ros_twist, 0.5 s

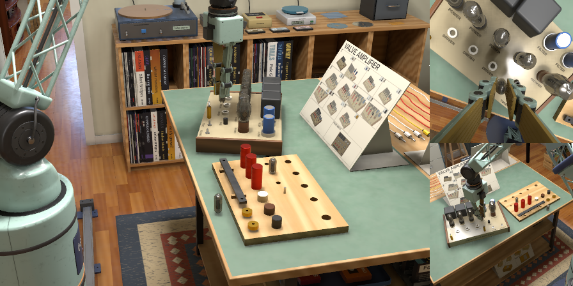R 622 370 155, -1 -2 -100, 25 -97 2, 19. Camera 233 -1270 809, 19 87 -45, 98 -22 0

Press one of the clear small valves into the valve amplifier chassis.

twist: {linear: {x: 0.080, y: 0.211, z: 0.014}, angular: {x: 0.00, y: 0.00, z: -0.02}}
gripper: {position: 0.000}
